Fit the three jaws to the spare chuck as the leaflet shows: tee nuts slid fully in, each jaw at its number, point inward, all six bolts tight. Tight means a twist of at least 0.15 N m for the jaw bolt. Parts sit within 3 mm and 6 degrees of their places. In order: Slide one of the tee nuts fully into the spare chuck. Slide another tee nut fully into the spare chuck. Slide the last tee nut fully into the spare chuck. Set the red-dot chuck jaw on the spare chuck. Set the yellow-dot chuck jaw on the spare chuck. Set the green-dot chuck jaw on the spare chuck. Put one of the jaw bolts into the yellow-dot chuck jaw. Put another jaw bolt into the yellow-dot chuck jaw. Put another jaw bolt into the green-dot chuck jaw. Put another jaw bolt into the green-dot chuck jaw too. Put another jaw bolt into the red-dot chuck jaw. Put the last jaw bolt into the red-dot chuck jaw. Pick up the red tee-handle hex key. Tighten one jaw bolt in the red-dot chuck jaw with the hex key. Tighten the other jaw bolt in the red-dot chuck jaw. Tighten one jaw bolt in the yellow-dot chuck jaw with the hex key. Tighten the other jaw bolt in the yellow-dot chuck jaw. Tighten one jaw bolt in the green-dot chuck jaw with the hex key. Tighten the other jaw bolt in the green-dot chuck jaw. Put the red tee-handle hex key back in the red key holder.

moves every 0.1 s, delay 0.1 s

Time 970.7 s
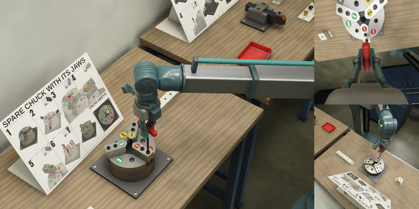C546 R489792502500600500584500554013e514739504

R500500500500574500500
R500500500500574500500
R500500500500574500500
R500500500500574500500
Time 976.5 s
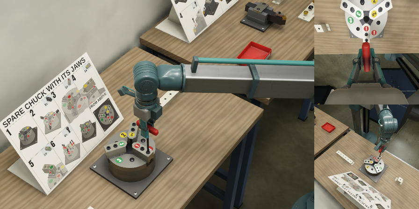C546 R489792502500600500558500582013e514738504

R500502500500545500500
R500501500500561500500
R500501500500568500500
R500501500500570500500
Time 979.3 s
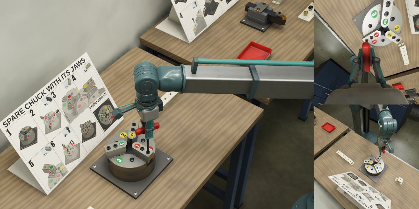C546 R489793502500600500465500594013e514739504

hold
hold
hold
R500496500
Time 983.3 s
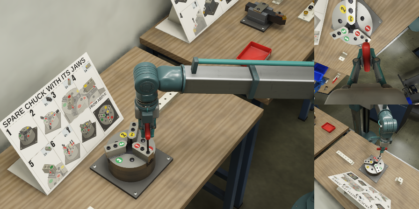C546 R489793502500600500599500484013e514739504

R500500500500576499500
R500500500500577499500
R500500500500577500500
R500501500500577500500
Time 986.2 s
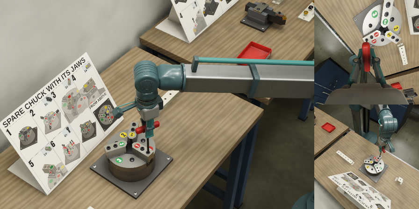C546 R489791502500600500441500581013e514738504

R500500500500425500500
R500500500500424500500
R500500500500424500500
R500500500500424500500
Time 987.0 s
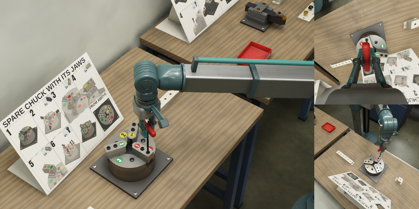C546 R489792502500600500433500426013e514738504

R500500500500424500500
R500500500500424500500
R500501500500423500500
R500501500500423500500
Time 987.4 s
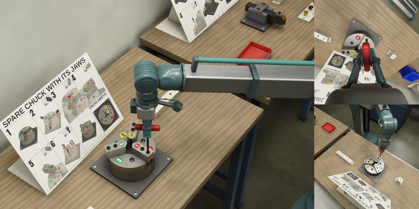C546 R489792502500600500516500401013e514738504

R500500500500423500500
R500500500500423500500
R500500500500423500500
R500500500500424500500
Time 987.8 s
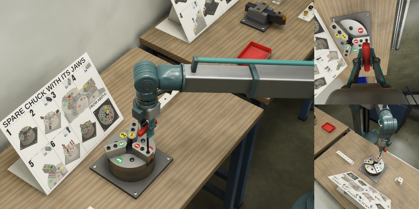C546 R489792502500600500587500451013e514738504

R500500500500424500500
R500500500500423500500
R500500500500423500500
R500501500500423500500
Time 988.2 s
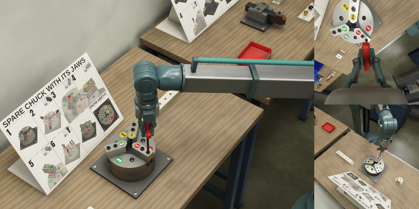C546 R489792502500600500593500537013e514738504

R501501500500437500500
R501502500500461500500
R500503500
R500504500500494500500
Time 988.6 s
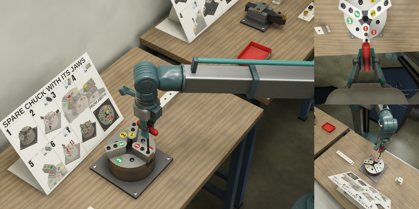C546 R489792502500600500560500580013e514739504

R500503500500512500500
R500502500500537500500
R500501500500559500500
R500501500500571500500
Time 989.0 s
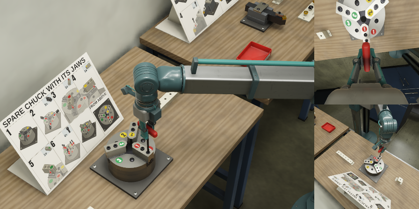C546 R489793502500600500582500558013e514739504

R500501500500574500500
R500501500500576500500
R500501500500576500500
R500501500500577500500
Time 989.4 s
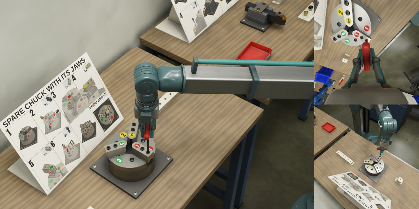C546 R489793502500600500597500474013e514740504

R500501500500577500500
R500501500500577500500
R500501500500577500500
R500501500500577500500
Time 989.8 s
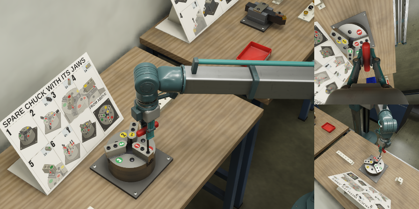C546 R489793502500600500550500413013e514740504

R500501500500577500500
R500501500500576500500
R500502500500576500500
R500502500500577500500
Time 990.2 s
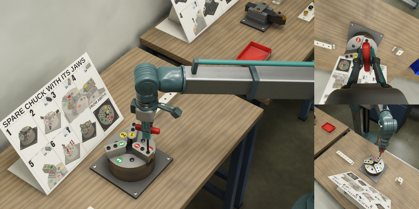C546 R489793502500600500453500412013e514740504

R500502500500577500500
R500501500500577500500
R500501500500577500500
R500501500500577500500
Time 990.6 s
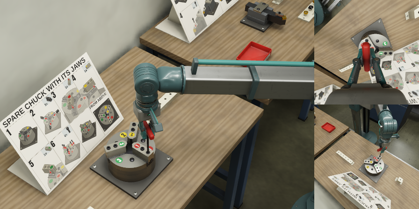C546 R489794502500600500402500482013e514740504

R500501500500577500500
R500501500500577500500
R500501500500576500500
R500501500500576500500
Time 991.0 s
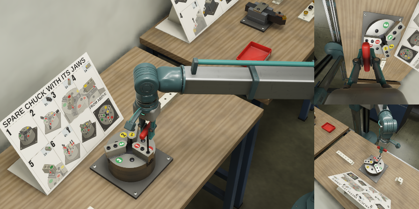C546 R489794502500600500425500566013e514740504

R500501500500563500500
R500501500500540500500
hold
hold
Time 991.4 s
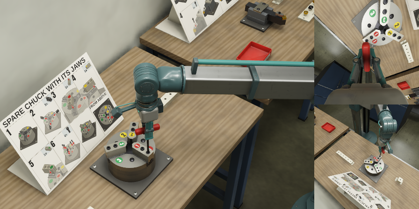C546 R489794502500600500471500596013e514740504

hold
hold
R500497500
R500493500500496500500
R500492500500475500500
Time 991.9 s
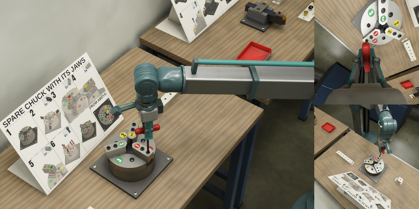C546 R489794502500600500472500596013e514739504

R500494500500451500500
R500498500500433500500
R500500500500426500500
R500500500500424500500
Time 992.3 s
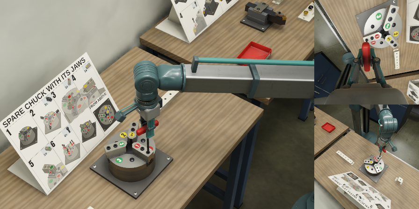C546 R489792502500600500426500567013e514738504

R500500500500424500500
R500501500500424500500
R500501500500424500500
R500500500500423500500
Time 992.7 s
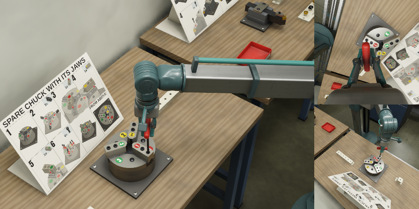C546 R489792502500600500401500484013e514738504

R500500500500423500500
R500500500500423500500
R500500500500424500500
R500500500500424500500
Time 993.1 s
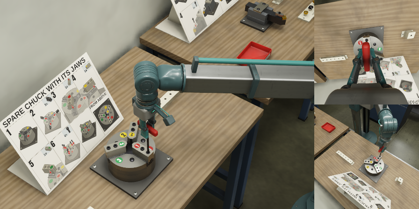C546 R489792502500600500451500413013e514738504

R500500500500423500500
R500500500500423500500
R500500500500423500500
R500500500500423500500
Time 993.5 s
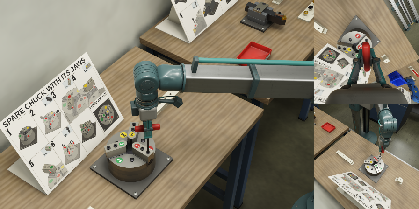C546 R489792502500600500537500407013e514738504

R500500500500423500500
R500501500500423500500
R500501500500424500500
R500500500500424500500
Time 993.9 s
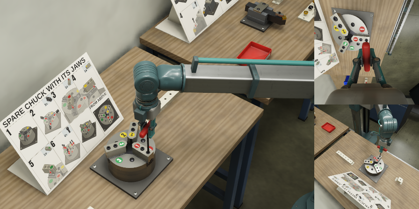C546 R489792502500600500596500471013e514739504

R500500500500424500500
R500500500500423500500
R500501500500427501500
R500502500500448501500
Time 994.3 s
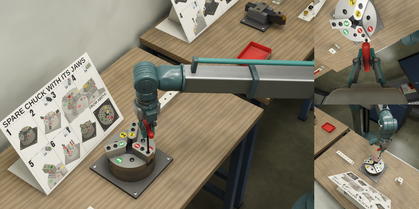C546 R489792502500600500582500557013e514739504

R500503500500472500500
R500503500
R500503500500501500500
R500503500500524500500
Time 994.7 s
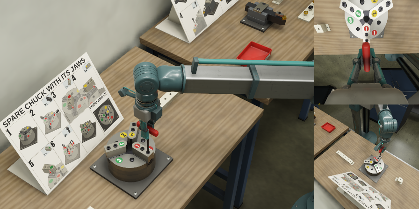C546 R489793502500600500558500581013e514739504

R500502500500548500500
R500501500500565500500
R500500500500572500500
R500500500500574500500
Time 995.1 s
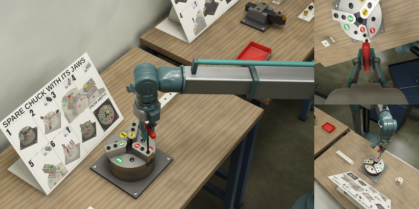C546 R489794502500600500592500540013e514740504

R500500500500575500500
R500500500500575500500
R500501500500575500500
R500501500500574500500
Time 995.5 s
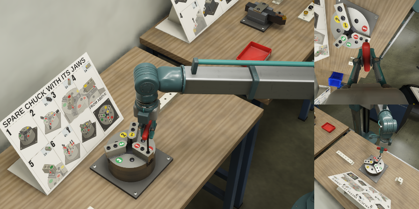C546 R489794502500600500589500455013e514740504

R500501500500575500500
R500501500500575500500
R500501500500575500500
R500501500500575500500
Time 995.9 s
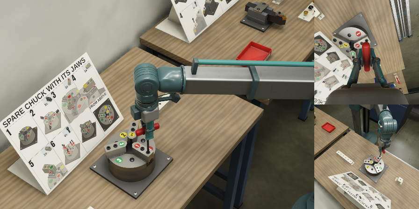C546 R489794502500600500523500403013e514740504

R500501500500575500500
R500501500500575500500
R500502500500575500500
R500502500500575500500
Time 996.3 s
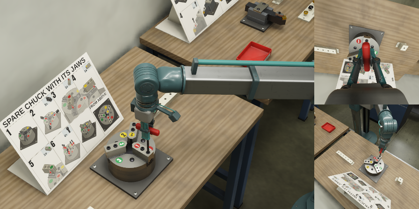C546 R489794502500600500440500420013e514740504

R500502500500575500500
R500502500500576500500
R500502500500576500500
R500502500500576500500
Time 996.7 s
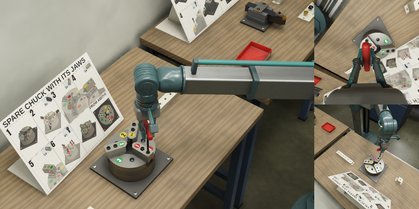C546 R489794502500600500400500495013e514740504

R500502500500575500500
R500502500500576500500
R500502500500572500500
R500502500500552500500
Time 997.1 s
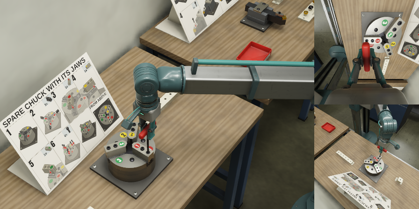C546 R489794502500600500432500573013e514740504

hold
R500501500500511500500
hold
hold
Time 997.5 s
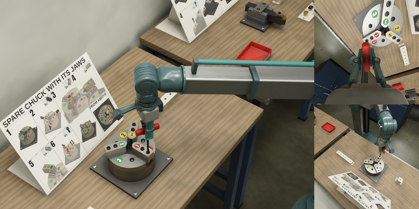C546 R489794502500600500460500592013e514740504

hold
R500501500500508500500
R500501500500513500500
R500501500500513500500
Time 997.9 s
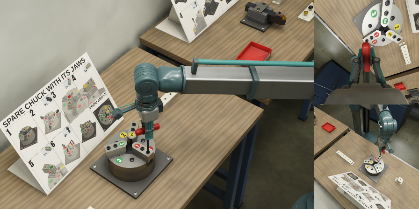C546 R489794502500600500464500593013e514740504

hold
hold
hold
hold
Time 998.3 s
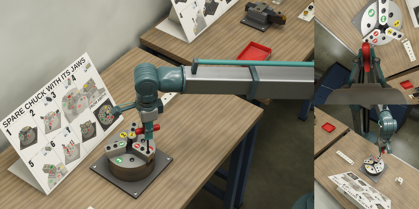C546 R489794502500600500472500596013e514740504

R500501500500494500500
R500500500500488500500
R500497500500488500500
R500493500
R500489500
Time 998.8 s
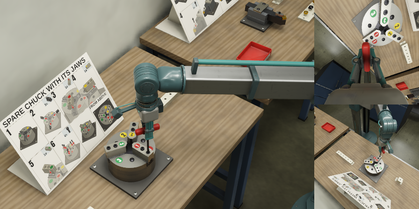C546 R489793502500600500462500593013e514739504

R500487500500495500500
R500490500500476500500
R500492500500453500500
R500495500500437500500
